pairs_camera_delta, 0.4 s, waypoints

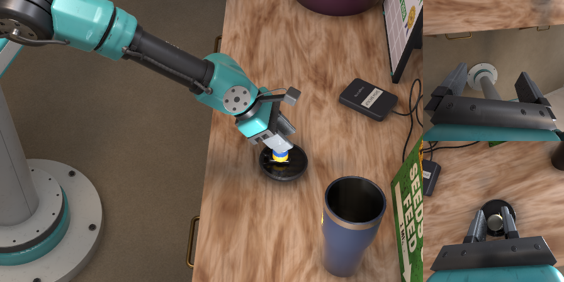R 144 -6 1335, 67 59 45, -20 73 -66, 31. L -78 -441 1494, 20 88 42, -36 47 -81, 94. Camera 1837, -2 -67 -74

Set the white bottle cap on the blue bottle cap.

R: position x=+0 y=+3 z=+3 grip=-3 | L: position x=+0 y=+0 z=+0
